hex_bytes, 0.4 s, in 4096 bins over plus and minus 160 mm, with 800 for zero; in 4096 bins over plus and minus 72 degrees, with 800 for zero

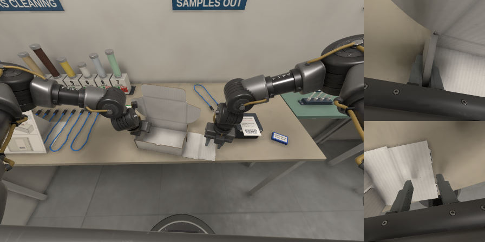R 141 557 339, -10 100 2, 97 10 -20, 45. L -186 567 437, 9 88 47, 98 0 -20, 9. Base. Head 2 49. Camera 593, 0 76 65, 100 0 0

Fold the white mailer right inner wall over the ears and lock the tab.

8047EC8EA8008008009747FD800806800800800FFF800800800800800
